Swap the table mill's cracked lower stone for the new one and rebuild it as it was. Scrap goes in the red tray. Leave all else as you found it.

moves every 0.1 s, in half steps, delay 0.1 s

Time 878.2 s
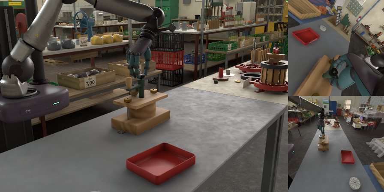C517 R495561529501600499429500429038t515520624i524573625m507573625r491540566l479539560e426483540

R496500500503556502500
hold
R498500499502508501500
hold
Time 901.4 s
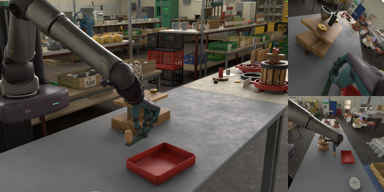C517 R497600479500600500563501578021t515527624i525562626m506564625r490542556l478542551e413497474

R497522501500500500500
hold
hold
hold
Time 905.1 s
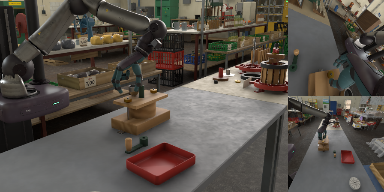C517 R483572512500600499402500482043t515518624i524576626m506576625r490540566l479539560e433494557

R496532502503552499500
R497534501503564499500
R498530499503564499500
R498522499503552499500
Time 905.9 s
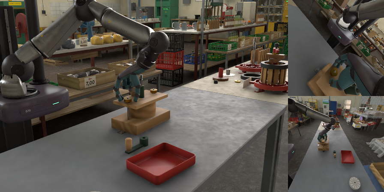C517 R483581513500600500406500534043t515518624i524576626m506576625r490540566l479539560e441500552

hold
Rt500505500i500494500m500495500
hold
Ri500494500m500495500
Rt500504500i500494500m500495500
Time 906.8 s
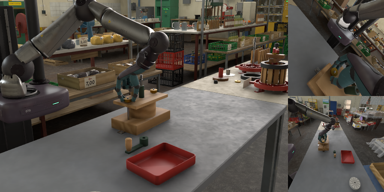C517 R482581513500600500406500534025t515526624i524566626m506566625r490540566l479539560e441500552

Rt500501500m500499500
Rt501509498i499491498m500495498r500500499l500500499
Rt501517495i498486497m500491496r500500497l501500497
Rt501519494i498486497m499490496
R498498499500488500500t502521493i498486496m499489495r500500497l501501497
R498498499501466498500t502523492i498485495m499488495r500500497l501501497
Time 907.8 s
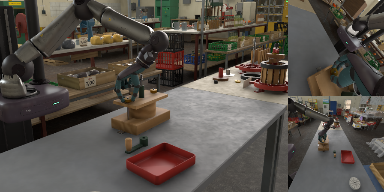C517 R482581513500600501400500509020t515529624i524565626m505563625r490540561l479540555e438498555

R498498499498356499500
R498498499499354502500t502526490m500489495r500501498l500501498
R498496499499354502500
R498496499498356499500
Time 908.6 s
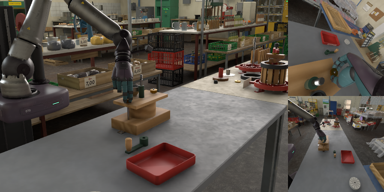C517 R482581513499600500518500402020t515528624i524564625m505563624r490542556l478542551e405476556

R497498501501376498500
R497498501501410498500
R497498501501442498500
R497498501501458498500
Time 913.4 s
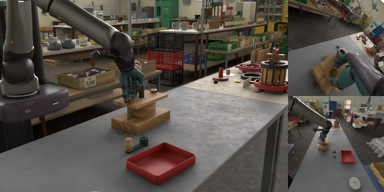C517 R483580514500600499536501593038t515520624i524574625m506573625r490541564l478539558e405481490

R497500498500640500500
R495500497498634499500r500499501
R495500497498608499500l501500501
R496498500499576497500
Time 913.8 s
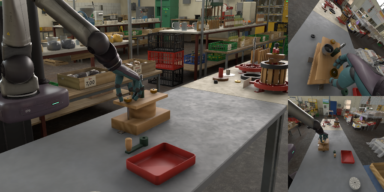C517 R482580513498600500593502536038t515520624i524574625m506574625r490541566l478539559e393471507

R498498499499552497500
R498498499499542497500
R497500501498538499500
R497498501500538500500
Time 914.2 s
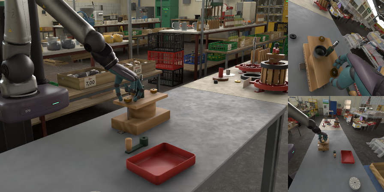C517 R483580513500600500600500502038t515520624i524574625m506574625r490540566l479539560e391469518

R497498501500538500500
R497498501500540500500e502500548
R497498501500540500500
R498498499500542500500
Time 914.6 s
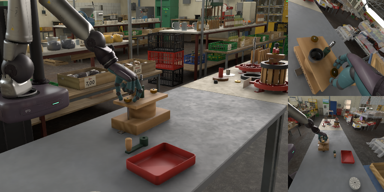C517 R482580513499600500598501479038t515520624i524574625m506574625r490540566l479539560e392468527

R498498499500542500500e507502544
R498498499498542499500
R499498497498542499500
R498498499498540499500
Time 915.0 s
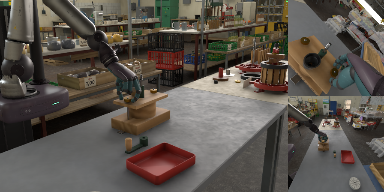C517 R482580513499600500589501455038t515520624i524574625m506574625r490540566l479539560e392469534

R500498500500558500500
R498498499500586500500e533516554
R500498500500614500500
R498498499498632499500
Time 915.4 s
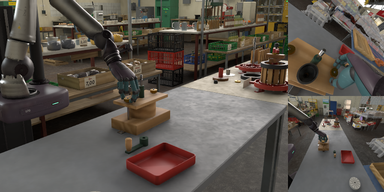C517 R482580513499600500564501423038t515520624i524574625m506574625r490540566l479539560e396470542

R497500501498640499500
R497500501500642500500
R496502502500642500500
R497502501502644501500
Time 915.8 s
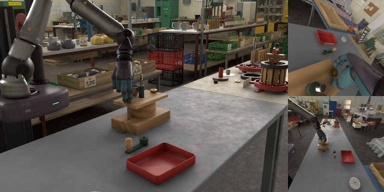C517 R483580513500600500485500401038t515520624i524574625m506574625r490540566l479539560e409478555

R497504501502644501500
R497502501503644499500e603574496
R499502502504642500500
R499502502504642500500
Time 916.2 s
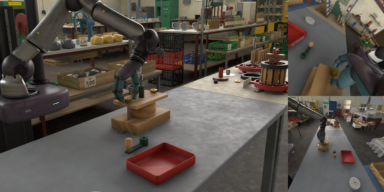C517 R482580513501600499414500448038t515520624i524574625m506574625r490540566l479539560e427490559

R498500499504634500500
R498500499503610499500
R498498499503580499500
R498500499503544499500
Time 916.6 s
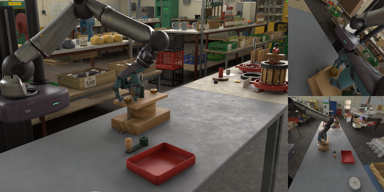C517 R482580513500600499401500515038t515520624i524574625m506574625r490540566l479539560e438498553

R498500499
hold
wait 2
Rt500505500i500496500m500495500
hold
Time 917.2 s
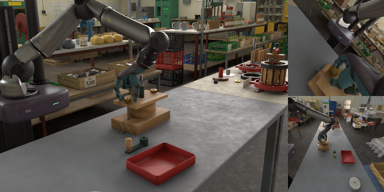C517 R483580513500600500406500534038t515520624i524574625m506574625r490540566l479539560e440499550

Rt500505500i500496500m500495500
Rt500504500i500496500m500495500
Rt500504500i500496500m500495500
Rt500504500i500496500m500495500
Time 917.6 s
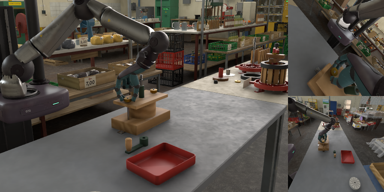C517 R483581513500600500406500534027t515526624i524569625m506567626r490540566l479539560e440499550

Rt500499500i500496500m500499500
Rt500504499i500499500m500497499
Rt501515496i499495499m499492497r500500498l500500498
Rt502526492i498490497m499488495r500500497
R497498501500492500500t503529489i498487495m499486493r500500497l501500497
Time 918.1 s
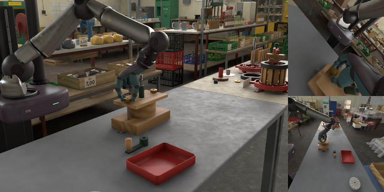C517 R483580513500600500406500534023t515527624i524566626m506565626r490540565l479539559e440499550

R496498500500470500500m500486494r500500497
R496498500500440500500i498486496m500485494r500500497l501501498
R496498500500404500500m500486494r500500497l500500498
R496498500500378500500r500500497l500500498
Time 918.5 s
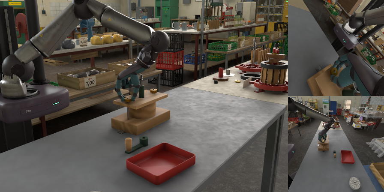C517 R483581513500600500401500511020t516529624i523565625m506563625r490540561l479540556e439498552

R497498498500362500500
R497498498500358500500r500501497l500501498
R498496499500358500500
R498498499498358499500
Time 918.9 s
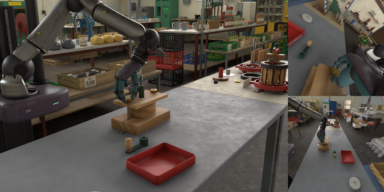C517 R482581513500600501425501434020t516529624i523565625m506563625r490541558l479540553e428491559

R498498499498356499500t502528490r500501499l500501498
R498498499498356499500
R498498499498358499500
R500498500500358500500m499487495r499501499
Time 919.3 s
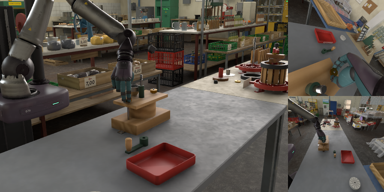C517 R482580513499600501502501400020t516528624i523565625m506563625r490542557l478541551e410479556

R500498500500358500500
R500498500501370498500
R499498502499402497500
R499498502499434497500
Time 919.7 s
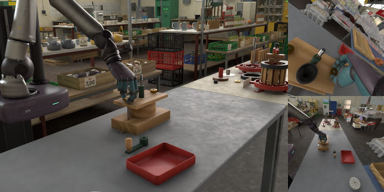C517 R482580513499600500575501434020t516529624i523565625m505563625r489542556l478542551e396470542

R499498502501452498500
R499498502501458498500t500528490i499486495r500501500
R499498502501460498500
R499498502500462500500
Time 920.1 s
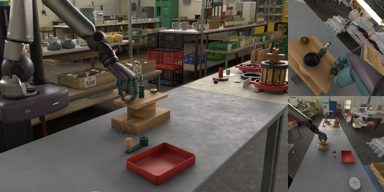C517 R482580513499600500592500461020t515529624i524565625m505563626r490543556l478542551e392469534

R498498499500462500500e496498456
R498498499502462501500
R497498501500460500500e497500454
R497498501500460500500
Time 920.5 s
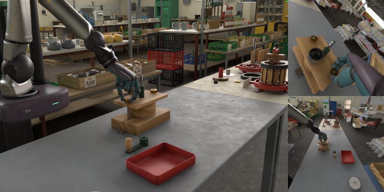C517 R482580513499600500599501483020t514529624i524565625m505563626r490543556l478542551e391468526

R497498501500460500500e499504458
R497498501501460498500
R499498502501460498500
R499498502501458498500
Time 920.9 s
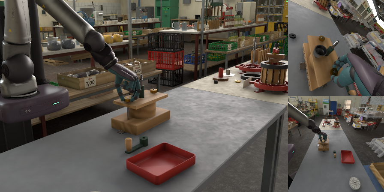C517 R482580513499600499600501507020t514529624i524565625m505563626r490543556l478542551e391469519

R499498502500436500500t503528490
R499498502500406500500e525524419
R499498502502380501500
R499498502503364499500
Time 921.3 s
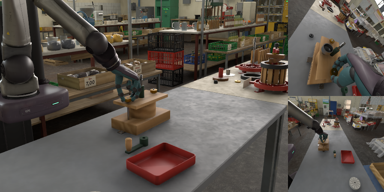C517 R482580513499600499587501549020t514529624i524564625m505563626r490543556l478542551e392471508

R497498501503358499500
R497498501501356498500
R497498501500356500500t504529489
R497498501500356500500e600570462
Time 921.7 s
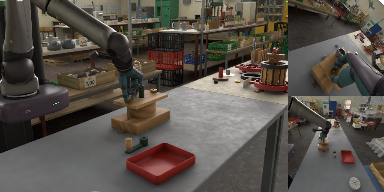C517 R482580513501600500520500598020t514528625i524564625m505563626r490543556l478542551e403481490

R497498501499356502500
R497498501497358501500
R497498501497358501500
R497498501497358501500
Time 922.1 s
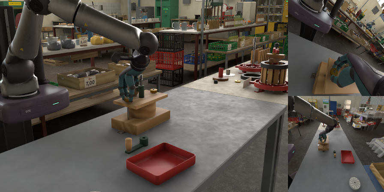C517 R483580513501600501438500578020t515529624i524564625m505563626r490543556l478542551e420492485

R497498501497372501500
R497498501497396501500
R498498499497432501500
hold
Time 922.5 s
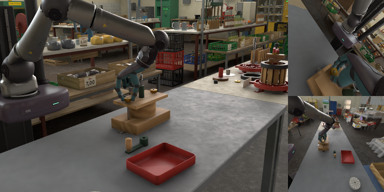C517 R482580513501600501401501516020t515529624i524565625m505563626r490543556l478542551e430498490

R498498499497488501500
hold
hold
R497498498500500500500t502527490m500488494
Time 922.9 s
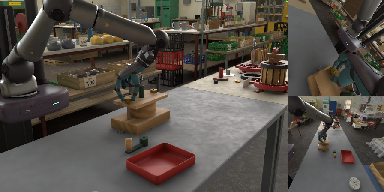C517 R483580513500600500400500507020t515529624i524565625m505563626r490543556l478542551e432498491

Rt501513496i499493498m500494497
R497496498500506500500t500499500i500501500m500501500
R498496499500526500500t500498500i500502500m500502500
R498496499500550500500t500496500i500504500m500504500
R497498501501586498500t500492500i500509500m500510500r500499502l500499502
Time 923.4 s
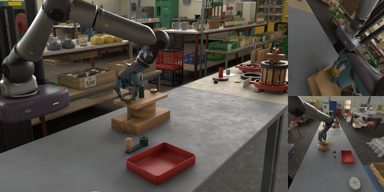C517 R483580513500600500401500516025t515526625i524567625m505566626r490543556l478542551e431498491

R497498501501616498500m501509499r500497504l500499503
R496498500500634500500t500496500i500503500m501505500r500498506l501497504
R498498499500642500500r500500504l501499505
R497498501501644498500t500501500r500500503
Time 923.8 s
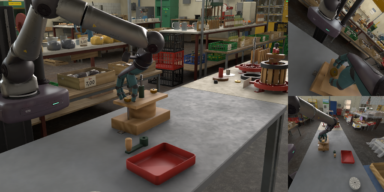C517 R482580513500600499434501575040t515519625i524574625m506574625r490540561l478539555e425495486

R497498501501644498500r500500502l500500503
R497498501503644499500r500500502e404428536
R498498499503644499500r500500502l500500502
R498498499501644498500r500500502l501500501
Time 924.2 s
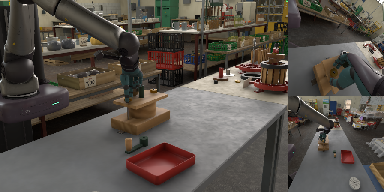C517 R483580514500600500515501599038t515520625i524573625m506574626r490541564l478539558e409484488

R497500498498644499500
R497500498498638499500
R497500498498630499500
R496498500499606497500
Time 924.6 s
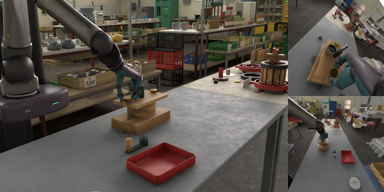C517 R483580513499600500585501553038t515520625i524573625m506574626r490541566l479539559e395473502

R497498501499576497500
R497498501499552497500
R498498499498542499500
R496498500500540500500
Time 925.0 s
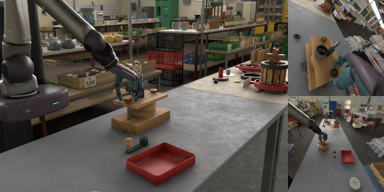C517 R482580513499600500600501509038t515520625i524573625m506574626r490541566l479539559e391469516

R497498501500540500500
R497498501500540500500
R497498501498540499500e502500548
R497498501500540500500
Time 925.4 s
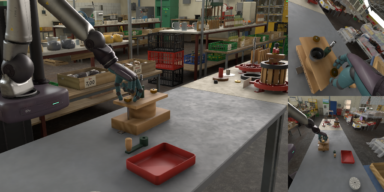C517 R482580513499600500599501484038t515520625i524573625m506574626r490541566l479539559e391468525

R498498499500542500500
R498498499500542500500e508502542
R500498500498542499500
R499498497498544499500
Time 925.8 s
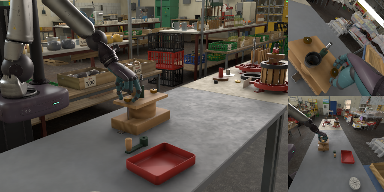C517 R482580513499600500593501463038t515520625i524573625m506574626r490541566l479539559e392468533

R498498499498544499500
R498498499500564500500
R498498499501592498500
R500498500500618500500
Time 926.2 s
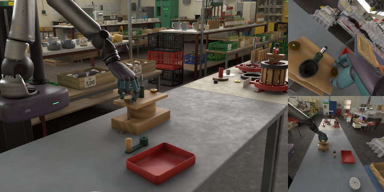C517 R482580513499600500574501433038t515520625i524573625m506574626r490541566l479539559e394469540

R500498500498634499500
R497500501498640499500
R497502501500644500500
R496502502502644501500
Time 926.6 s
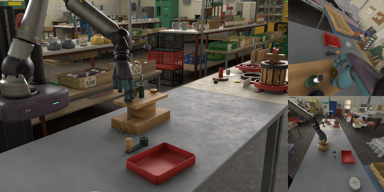C517 R483580513500600500503500400038t515520625i524573625m506574626r490541566l479539559e406476553

R496502502502644501500
R497502501502644501500
R497502501502642501500
R500502500504642500500
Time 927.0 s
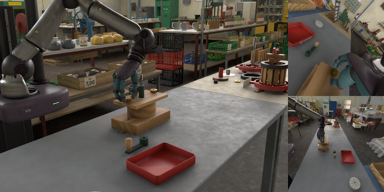C517 R482580513500600499425500434038t515520625i524573625m506574626r490541566l479539559e424488560

R498502499504642500500
R498500499504630500500
R498500499503606499500
R498500499503572499500
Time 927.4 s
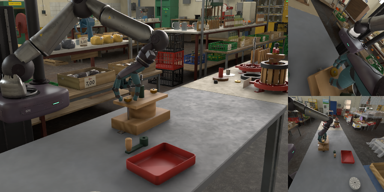C517 R482580513500600499400500502038t515520625i524573625m506574626r490541566l479539559e437497553

R498500499503538499500
hold
hold
hold
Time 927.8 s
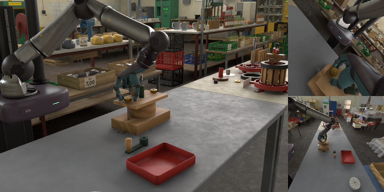C517 R482580513500600500406500534038t515520625i524573625m506574626r490541566l479539559e440498550

Rt500506500i500496500m500494500
hold
Rt500505500i500495500m500494500
Rt500505500i500495500m500494500
Rt500505500i500496500m500494500
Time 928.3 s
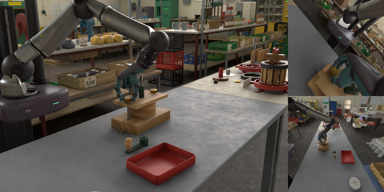C517 R483580513500600500406500534028t515526625i524569625m506568626r490541566l479539559e440498550

Rt500500499i500495500m500499499
Rt500502499i499500500m500497499
Rt501513497i499495499m500493497r500500499l500500499
Rt502524493i498491497m500488495r500500497l500500497
Rt503530489i498487495m499485493
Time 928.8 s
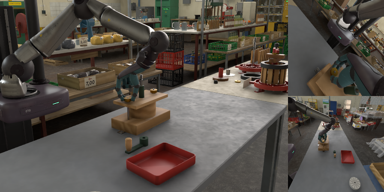C517 R482580513500600500406500534022t515528624i524565625m506565626r490541565l479539559e440498550

R497498501500496500500r500500497l501501497
R497498501501478498500i498487496m499485494r500500497
R497498501501452498500l501501498
R497498501501414498500r500500497l500500498
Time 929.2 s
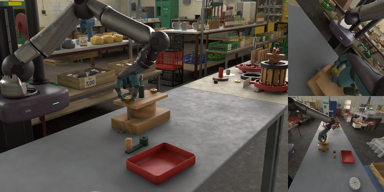C517 R483580513500600501404500527021t516529624i523565625m505565625r490541561l479540555e440498550

R497498501498384499500t500525491i499488496m500487494l500500498
R497498501498364499500t500526490m500486494r500501497l500500498
R496498500498358499500t500527490i498487496m500485494l500501498
R497498501499356502500r500501498
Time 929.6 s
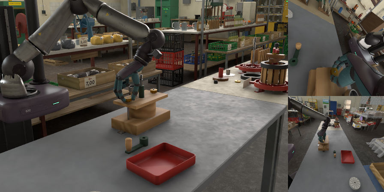C517 R482580513501600501409501459020t516529624i524565625m506564625r490541558l479540553e433494556

R497496501497356501500r500501498l500501499
R498498499498356499500
R497498498498356499500
R497498498500356500500
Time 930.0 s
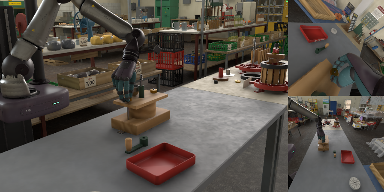C517 R482580513500600501474501403020t515529624i523564625m506564625r490542556l478541551e416482558

R498498499500358500500
R498498499500358500500
R497498501499364497500
R497498501499392497500
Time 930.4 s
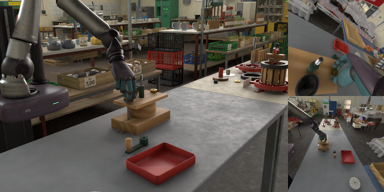C517 R482580513498600500558501418020t515529624i523564625m506564625r490542556l478541551e400472547

R498498499501424498500
R498498499501448498500
R498498499501458498500
R498498499501460498500
